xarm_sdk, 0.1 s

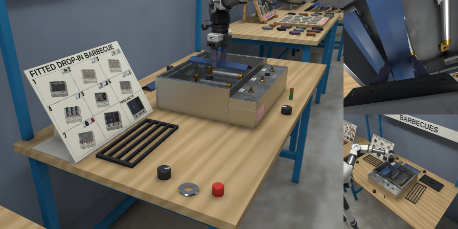R 793 -18 161, -1 1 -100, -15 -99 0, 55. Base. Camera 299 1219 543, 46 -79 -42, -87 -49 -2
arm.set_servo_cartesian([793.2, -18.4, 161.2, -179.8, 0.4, -8.5])
arm.set_gripper_position(429)
base.move(0.0, 0.0, 0.0)

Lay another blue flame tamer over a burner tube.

arm.set_servo_cartesian([815.9, -53.5, 153.1, -180.1, 0.0, -1.7])
arm.set_gripper_position(352)
base.move(0.1, 0.1, 0.0)
